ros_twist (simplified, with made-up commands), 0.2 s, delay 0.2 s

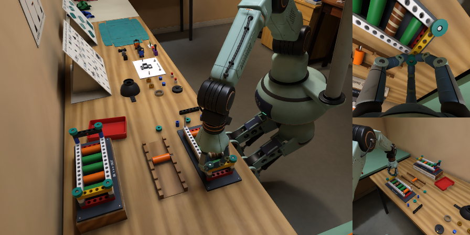R 436 369 78, 0 0 -100, -16 99 0, 19, tips 0 -17 146, 15 9 146, -15 9 146. Base. Camera 647 838 683, -17 -75 -64, -97 25 -3

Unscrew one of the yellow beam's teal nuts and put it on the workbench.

twist: {linear: {x: 0.002, y: 0.000, z: 0.001}, angular: {x: 0.00, y: 0.01, z: 2.15}}
gripper: {position: 0.004}
thumb: {thumb_x: 0.000, thumb_y: 0.000, thumb_z: 0.000}
index: {index_x: 0.000, index_y: 0.000, index_z: 0.000}
middle: {middle_x: 0.007, middle_y: 0.006, middle_z: -0.001}
cmd_vel: {linear: {x: 0.000, y: 0.000}, angular: {z: 0.00}}
